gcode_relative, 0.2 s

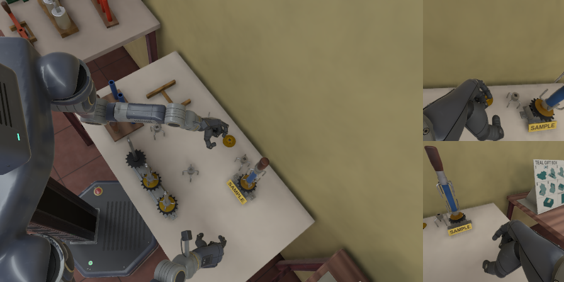R 471 -126 873, 8 55 -83, 99 -15 0, 32, tips 15 14 124, 15 79 126, 7 44 75, -10 40 67, -21 39 60. L 516 222 876, 39 -49 -78, -70 -71 10, 24, tips 16 -19 106, 17 -74 108, 6 -43 74, -10 -40 66, -21 -39 60. Base. Camera 358 -216 1946, 11 38 -92, 99 -3 10

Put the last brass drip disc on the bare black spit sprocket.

T1 G91 G1 X0.0 Y0.0 Z0.0 A0.0 B0.0 C0.0 S32.1
T2 G91 G1 X8.9 Y10.6 Z-9.6 A1.1 B0.4 C8.4 S24.2
